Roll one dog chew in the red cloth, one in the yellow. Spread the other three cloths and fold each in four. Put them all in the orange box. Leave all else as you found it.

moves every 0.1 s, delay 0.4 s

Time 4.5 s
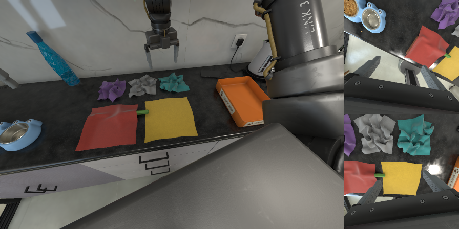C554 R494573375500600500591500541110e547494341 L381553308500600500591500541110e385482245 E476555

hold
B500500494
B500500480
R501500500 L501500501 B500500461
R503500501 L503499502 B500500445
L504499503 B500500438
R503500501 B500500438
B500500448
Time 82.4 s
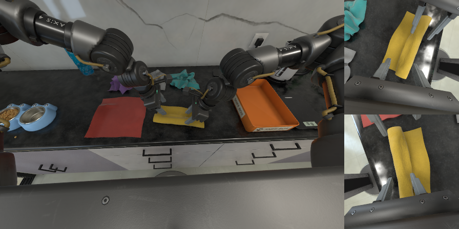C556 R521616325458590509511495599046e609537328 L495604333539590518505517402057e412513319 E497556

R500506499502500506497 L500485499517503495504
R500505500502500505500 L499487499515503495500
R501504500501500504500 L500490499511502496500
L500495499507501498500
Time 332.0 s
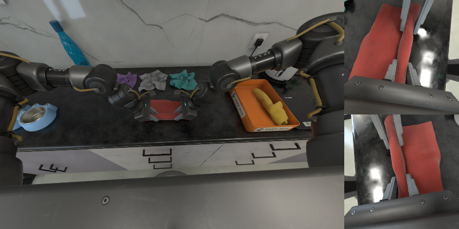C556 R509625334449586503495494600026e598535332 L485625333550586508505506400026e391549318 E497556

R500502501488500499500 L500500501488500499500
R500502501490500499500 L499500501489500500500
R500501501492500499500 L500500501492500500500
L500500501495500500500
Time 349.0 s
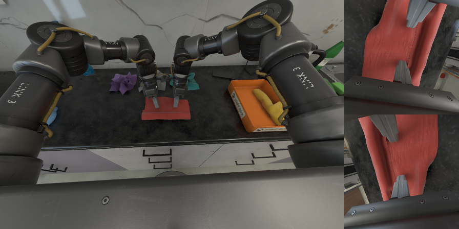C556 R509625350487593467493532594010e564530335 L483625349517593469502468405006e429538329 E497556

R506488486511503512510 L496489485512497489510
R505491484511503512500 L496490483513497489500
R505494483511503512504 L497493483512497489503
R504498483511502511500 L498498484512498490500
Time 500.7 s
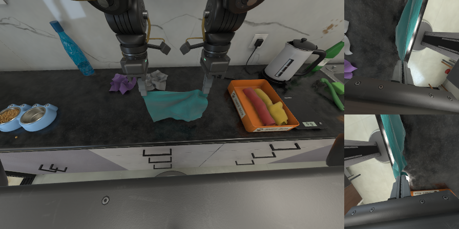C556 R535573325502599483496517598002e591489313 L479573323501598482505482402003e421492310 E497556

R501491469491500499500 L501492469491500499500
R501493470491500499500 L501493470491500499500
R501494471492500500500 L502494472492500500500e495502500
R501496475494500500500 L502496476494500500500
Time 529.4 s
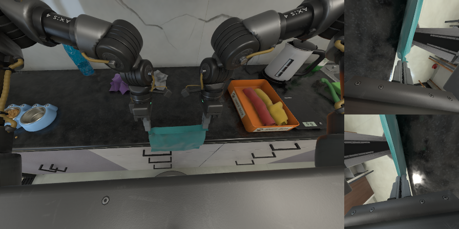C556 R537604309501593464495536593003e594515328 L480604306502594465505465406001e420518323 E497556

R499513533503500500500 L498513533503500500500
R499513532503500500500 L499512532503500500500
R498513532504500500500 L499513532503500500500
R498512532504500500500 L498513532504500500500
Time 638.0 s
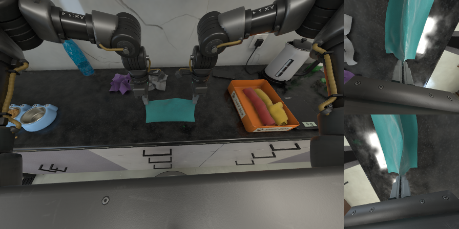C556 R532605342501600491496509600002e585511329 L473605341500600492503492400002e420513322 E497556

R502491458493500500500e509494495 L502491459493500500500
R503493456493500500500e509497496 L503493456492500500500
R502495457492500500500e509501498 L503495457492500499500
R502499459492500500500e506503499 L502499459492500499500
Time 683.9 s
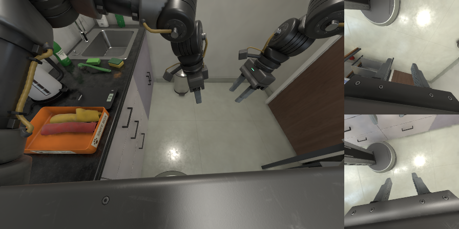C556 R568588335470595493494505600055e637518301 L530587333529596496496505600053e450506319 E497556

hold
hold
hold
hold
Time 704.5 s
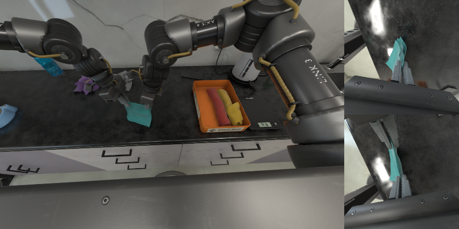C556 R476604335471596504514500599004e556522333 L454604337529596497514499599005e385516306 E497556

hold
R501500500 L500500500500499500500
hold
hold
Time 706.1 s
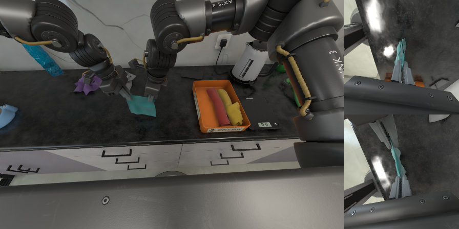C556 R480596337471596506511497599004e560516332 L458596339529596500510497599005e387510305 E497556

hold
R510497507502499500500 L509497507502499500500
R519493514504499500500 L518493514504498500500
R528490520506499500500 L527490519505497501500
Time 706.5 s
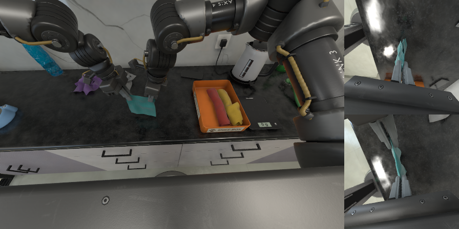C556 R480596337471596506511497599004e560517332 L458596339529596500510497599005e387510305 E497556

R532489522506499500500 L531488521505497501500
R534488524506499500500 L533487523506497500500
R535487526506499500500 L534486525507497500500
R536486527507499500500e535491493 L536487527508496500500
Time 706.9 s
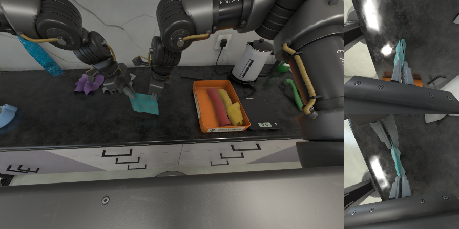C556 R486594341471595510510493599004e566515331 L464594343529596504508493599005e393509308 E497556

R538487528508498500500e535491491 L538487527508496500500
R539488528508498500500 L539488527508496500500
R540490529508499500500 L539489528509496500500
R538492528508499500500 L538492528509496500500e539495508
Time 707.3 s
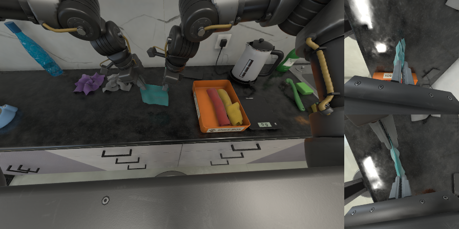C556 R499589351470594517509485598004e580512330 L477589352528595513504485599005e405506313 E497556

R538494528509499499500 L538494528509496499500e540497508
R537496528509499499500 L537496527509496499500
R538498528510500500500 L538498527510496499500
R539499528510500500500 L539499528511496500500
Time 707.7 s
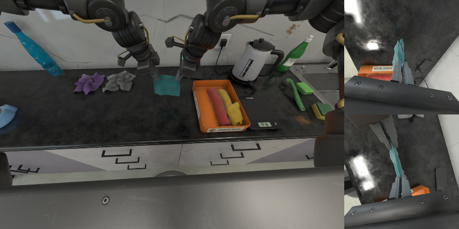C556 R514585362469591526507474596004e593511327 L492585363527593525500475597005e419504317 E497556

R540499529511499499500 L540499529512496500500
R540499530511499499500e530508488 L540500528512495499500
R540499530512500500500e530509487 L540500528512495499500
R539499529512500500500 L539499528512496499500
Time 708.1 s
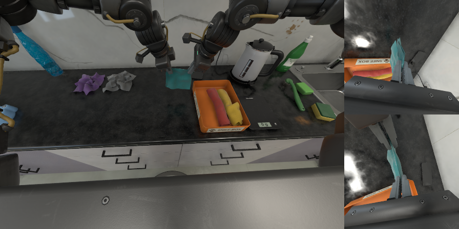C556 R529584373469587538506462592004e606514323 L507584373527589537495463593005e435505320 E497556

R538499527511500500500 L538499527512497499500
R535500526510500500500 L535500525511497499500
R532500525510501500500 L532500524510497499500
R530503524509501500500 L530503524510498500500
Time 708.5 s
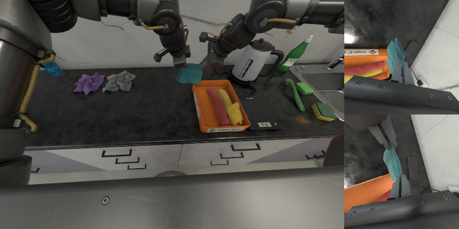C556 R544584385469581550505449586004e617518318 L522584384525582551489450586005e452509321 E497556

R528507521508502500500 L528508523510499500500e533528499
R524513519507501500500 L524514520508499500500e526535502
R518518515506501501500 L518519516506499500500e519535503
R509521510 L509521510
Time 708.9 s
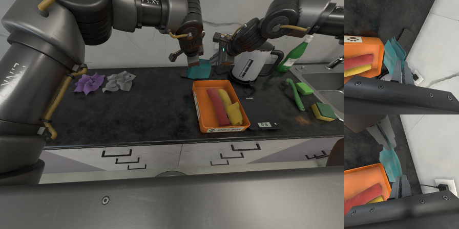C556 R557584394469574560505439579004e625524315 L535584393524575562486440579005e467515320 E497556

R503523504 L503523505
R499522501499500499500e498509504 L500522501500500500500e500520504
R499519500e497506504 L499520500499500500500e498521505
R499512501e498503502 L499513500e498513503
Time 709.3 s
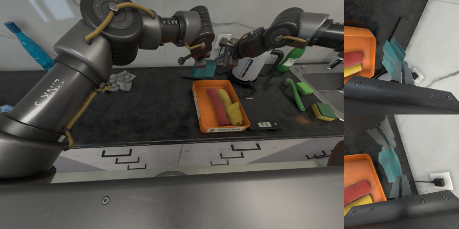C556 R564591401469569565507433574004e630531313 L542591400523570568486434573005e475527320 E497556

hold
L500500500
hold
hold
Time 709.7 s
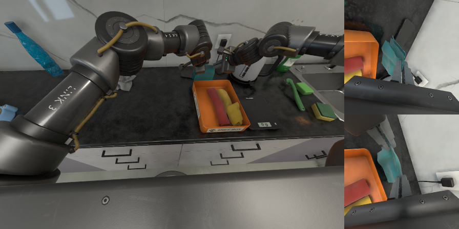C556 R564598401470570565506434575004e629534314 L542598400523571567486434574005e475534322 E497556

hold
hold
hold
hold
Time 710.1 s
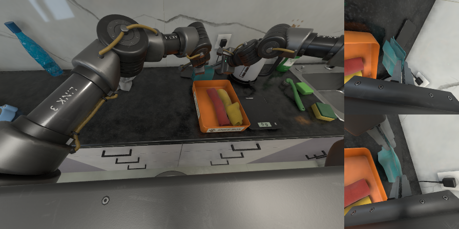C556 R564598401470570565506434575004e629534315 L542598400523571567486434574005e476534322 E497556

hold
hold
hold
hold
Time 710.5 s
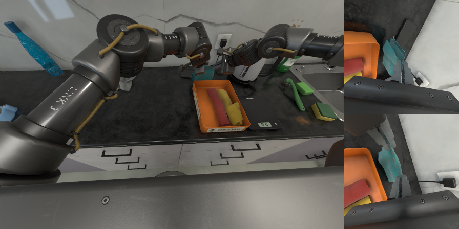C556 R564598401470570565506434575004e629534315 L542598400523571567486434574005e476534322 E497556

hold
hold
hold
hold
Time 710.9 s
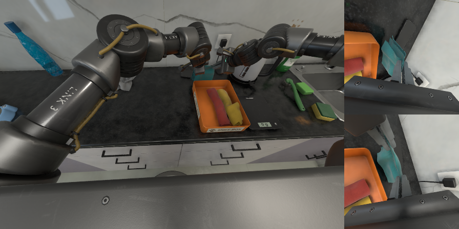C556 R564598401470570565506434575004e629534315 L542598400523571567486434574005e476534322 E497556

hold
hold
hold
R500505494497500500500 L500505494498500499500
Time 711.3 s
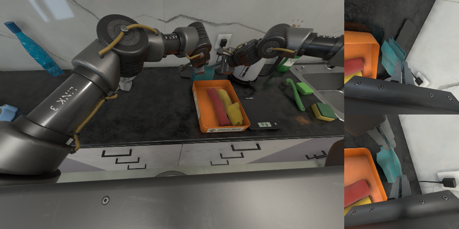C556 R564598401470570565506434575004e629534315 L542598400523571567486434574005e476534322 E497556

R501510487494499500500 L501510488494501499500
R501514482491499500500 L501514482491501499500
R501515480490499499500 L501515480490501500500
R500515479490499499500 L501515479490501500500
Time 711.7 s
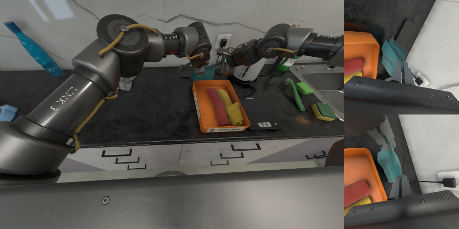C556 R564599401470571564506435575004e629534315 L542599400523571567486435575005e475534322 E497556

R500514479490498499500 L501514479491502500500
R501511480491498499500 L500511480492502500500
R501509480492499499500 L500510480492501500500
R501507480493499499500 L501508480492501500500
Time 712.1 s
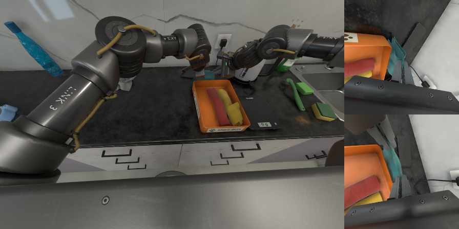C556 R565605393470578554505445583004e629534314 L543605392524579557487445582005e474536323 E497556

R501507479493499500500e502495497 L502507479493501499500
R501506479494499500500e502495497 L501507479493501500500
R501505480494499500500 L500507480493501500500
R501505480494499499500 L501507480493501500500
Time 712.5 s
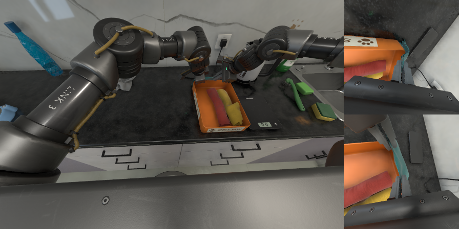C556 R565609386470584544502454589004e630534314 L543609385526584548488454588005e473536323 E497556

R501505481494499499500 L501508480494501500500
R500505480494499500500 L501508480494501500500
R500505480494499500500 L500508480494501499500
R500505480494499500500 L500508480494501499500
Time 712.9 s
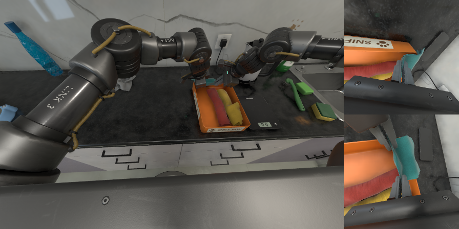C556 R566611378469588537501461592004e631533312 L544612377527588540489462592005e471536324 E497556

R500505480494499499500 L501509480494501500500
R501505482495499499500 L501508483495501500500
R501505485495499500500 L501508485495501500500
R500505488496499500500 L500508488496500500500
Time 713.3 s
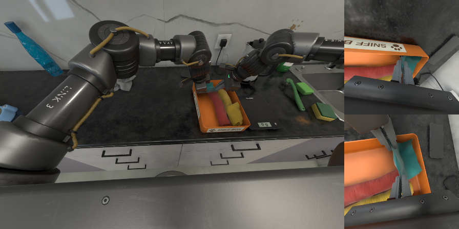C556 R566613370469590530500469595004e632533311 L544615369528590533490469595004e469538325 E497556

R499504490497499500500 L500508490497500500500
R499504492498500500500 L500508492498500500500
R500503494498500500500 L500507494498500500500
R500503495498500500500 L500506495
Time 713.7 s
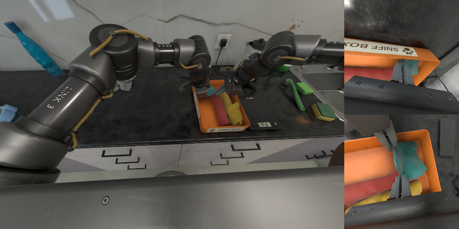C556 R566615364469592524499475597004e633533311 L544618363528592527491475596004e469539325 E497556

R500502496 L500505496
R500501497499500500500 L500503497499500500500
hold
hold
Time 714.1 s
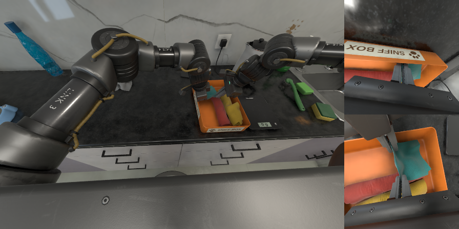C556 R566616361469593521499477597004e634534310 L545621360528593525491477597004e469541325 E497556

R500500500
L499500500
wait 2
L499500500
hold
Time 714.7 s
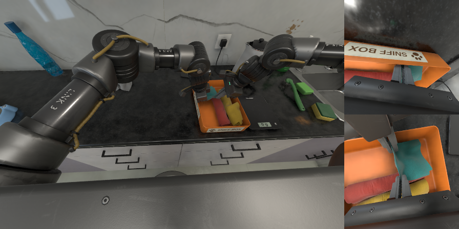C556 R566617361469593521499478597004e634534310 L545622360528593524491478597004e469542325 E497556

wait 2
R500499499500500500510 L499500499500501500510
R500499499500500499514 L499500499500501500514
R500498499 L499499498
R500498498500500499518 L500499498500500501513
L501499497
R500499497500500500505 L501499497500500501505
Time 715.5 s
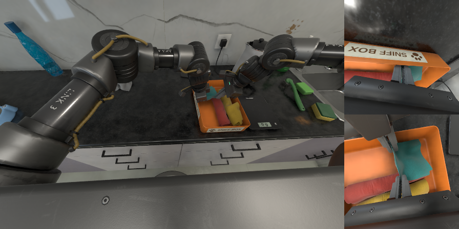C556 R566617360470593521499478597008e634534310 L544622360528593524492478597012e468542326 E497556

R500499495499499500500 L500499495499500500500
R500499493499499500503 L500500493499500500503
R500499490499500500500 L500500490499500500500
R500499488498500500500 L500500488498500500500
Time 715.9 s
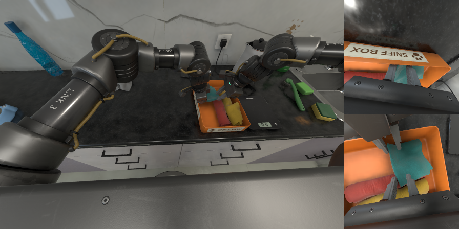C556 R566616360470593521499477597031e634533310 L545621359528593524492478597030e469541325 E497556

R500499488e502495497 L500499488
R501498490498500500505 L500498490498501500505
R502491492497500500500 L500490492497501500500
R505482493496499500500 L500479494496501500500
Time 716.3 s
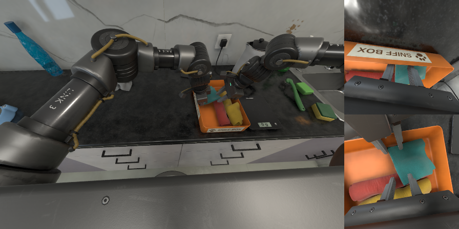C556 R566616356470594519498479598034e635533309 L545621355528594522492479597033e468541326 E497556

R506473496496499500500 L501466495496500499500
R506469497496499499500 L500460496496500500500
R501469498496500499500 L493461497496501500500
R496472499497500499500 L486466499497501501500
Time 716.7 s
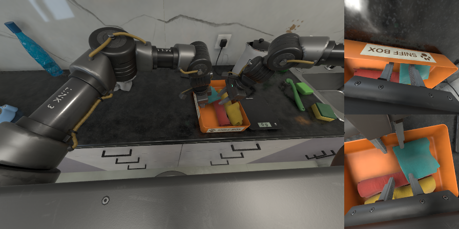C556 R567613353470594516497483598039e636531307 L545618352528594518493483598038e467539325 E497556

R491475500497500498500 L477470500497500501500
R488477500497499497500 L472472499497500502500
R488480499 L470476499497500502500e476477499
R489483499498500498500e487484505 L475481498498501502500e480477497
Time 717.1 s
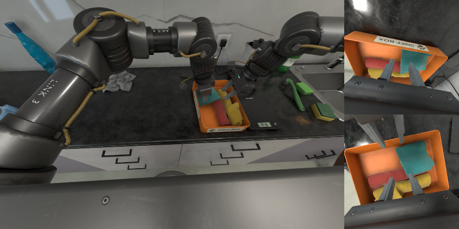C556 R568601352471595511497488599039e635524306 L542603351528595514494488599038e464530325 E497556

R494490499 L485488499e488484497
L494495499499500501500
hold
hold
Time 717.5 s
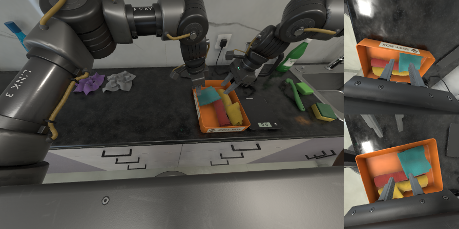C556 R564593352474596508496491600039e630518308 L532593350526596511494491599038e456521325 E497556

hold
hold
L486501504499495500500
L472503510498490501500
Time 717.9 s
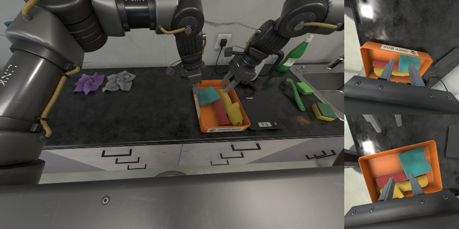C556 R563592352474596507496492600039e629517308 L530592350525596510494492599038e455519324 E497556

L459504515496485502500
L454504516496483502500e470494501
L451504516496481502500e467493500
L447504517496480502500e465496500
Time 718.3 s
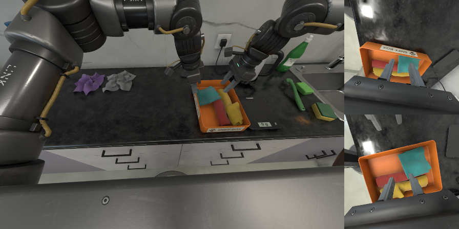C556 R563592352474596507496491600039e629517309 L526592352524597510488493599038e451519325 E497556

L445505517496479502500e466497499
L444505519496479502500e468495497
L445505519496479503500e471496496
L445506519497479503500
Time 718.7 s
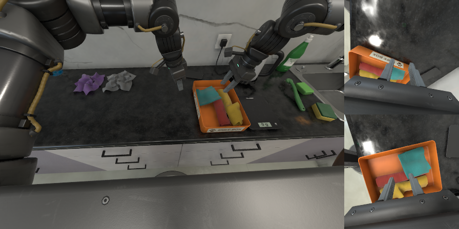C556 R563592352474596507496491600039e629517309 L507594358519598510464497593038e439518326 E497556

L449507517497480502500
L452507517498481502500e478501497
L454509516498482502500e482498496
L456510516498483502500e486499497
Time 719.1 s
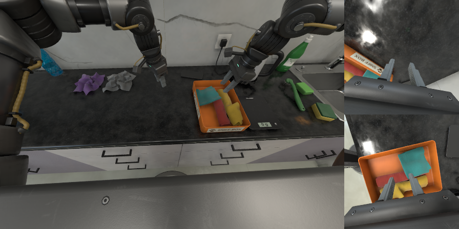C556 R563592352474596507496491600039e629517309 L486596366513599510439501579038e427517324 E497556

R500500500 L457512515498483502500e485505498
L457514516498483502500e485512500
L456516516498483502500e486515501
L458518515498483502500e489514501
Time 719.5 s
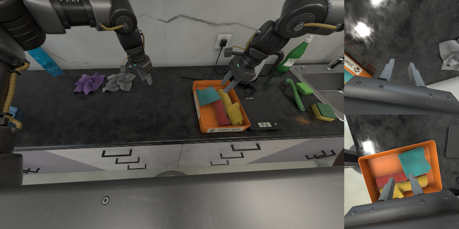C556 R563592352474596507496491600039e629517309 L468600372509599509422501562038e419518323 E497556

L460517515498483502500
L462517514498484502500
L465516513499486502500
L468515511499487501500
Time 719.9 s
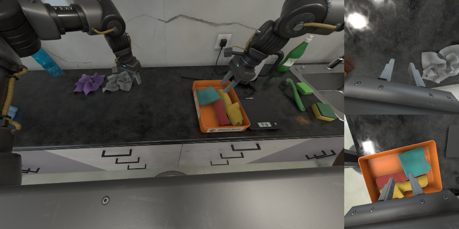C556 R563592352474596507496492600039e629517309 L451606378505600508410501543038e414523323 E497556

L473513509499489501500
L478509508500491501500
L487506504
hold
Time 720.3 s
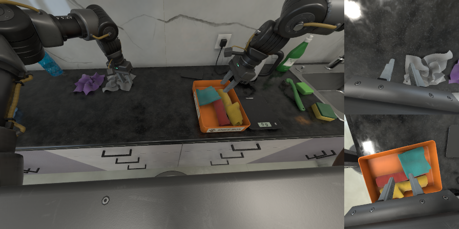C556 R563592352474596507496491600039e629517309 L437612383501600506403500524038e412528324 E497556

L500500500
hold
hold
hold
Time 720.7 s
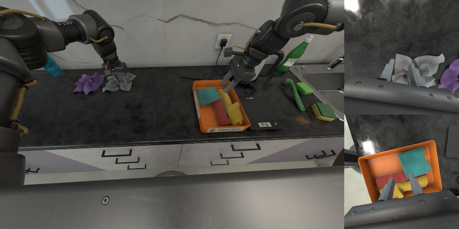C556 R563592352474596507496491600039e629517309 L431615385500600506401499516038e411531324 E497556

hold
L501499500
hold
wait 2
L499505500498499500500
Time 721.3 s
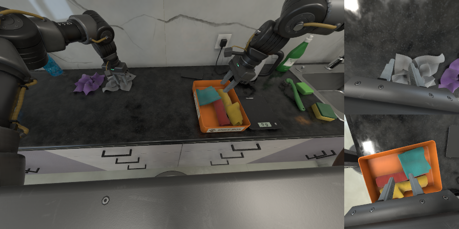C556 R563592352474596507496491600039e629517309 L431615385500600506401499516038e411531325 E497556

L498511501497498500500
L498516502497497500500
L498518502497497500500
L498516502497497500500
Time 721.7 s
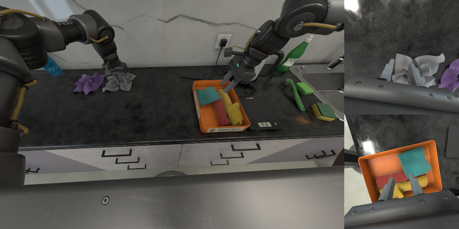C556 R563592352474596507496491600039e629517309 L431615385500600505401499515038e412531325 E497556

L498515501
L498513501499498501500
L499512500
L500510500500499500500
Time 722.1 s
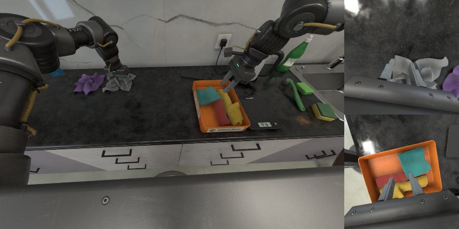C556 R563592352474596507496491600039e629517309 L430622386500600501401500512038e417536327 E497556

L500509500500499500500
L500507500
L500506500500499500500
hold
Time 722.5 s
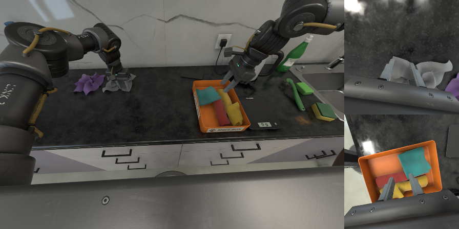C556 R563592352474596507496491600039e629517309 L430627386499600500400499510038e419540328 E497556

hold
hold
L500500500
L500502500
